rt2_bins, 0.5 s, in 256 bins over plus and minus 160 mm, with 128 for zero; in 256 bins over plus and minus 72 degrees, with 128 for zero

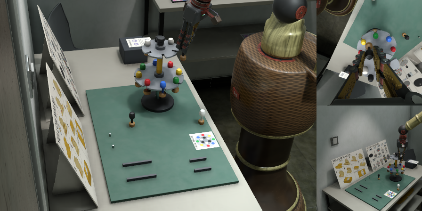R 460 30 298, 13 -22 -97, 84 55 -1, 22. Base. Camera 1055 1434 1146, -27 -76 -60, -95 31 4

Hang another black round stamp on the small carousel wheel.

0 146 118 125 128 128 128 221 128 128 128
